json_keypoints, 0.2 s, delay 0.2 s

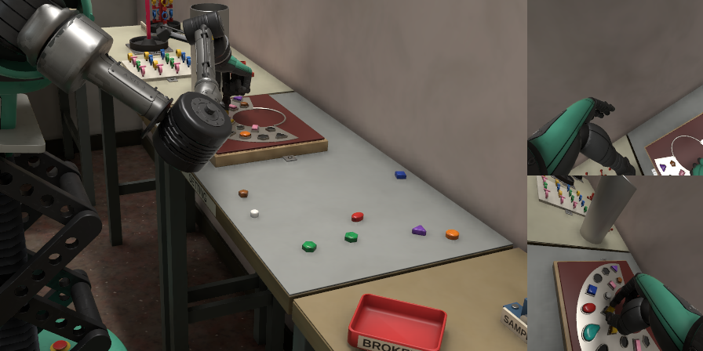R 458 43 56, 2 1 -100, 75 66 2, 3, tips 15 32 124, 16 56 126, 7 44 69, -10 41 61, -22 40 55. L 587 119 371, 0 0 -100, -100 0 0, 96, tips 15 12 123, 21 -106 124, 4 -106 125, -13 -107 122, -28 -104 102. Base. Camera -35 -1288 563, 37 83 -42, 92 -39 3
{"right": {"points": [456.4, 41.4, 176.3, 449.6, 35.3, 56.1, 467.0, 50.6, 56.6], "thumb": [14.9, 32.0, 124.4], "index": [15.9, 56.2, 126.3], "middle": [6.7, 44.1, 68.7], "ring": [-10.2, 40.7, 60.5], "little": [-21.7, 40.4, 55.1]}, "left": {"points": [587.3, 118.7, 490.5, 529.2, 118.6, 370.6, 645.2, 118.6, 370.5], "thumb": [15.1, 12.0, 123.1], "index": [21.1, -105.7, 124.2], "middle": [4.0, -106.2, 125.3], "ring": [-12.5, -106.9, 121.5], "little": [-28.1, -104.4, 102.2]}, "base": [0.0, 0.0, 0.000]}

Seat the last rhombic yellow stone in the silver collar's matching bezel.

{"right": {"points": [458.6, 41.8, 167.0, 451.8, 36.9, 46.9, 467.3, 49.8, 47.1], "thumb": [16.0, 38.3, 122.7], "index": [16.9, 49.9, 124.2], "middle": [6.7, 44.1, 68.6], "ring": [-10.3, 40.9, 60.2], "little": [-20.5, 40.1, 55.4]}}
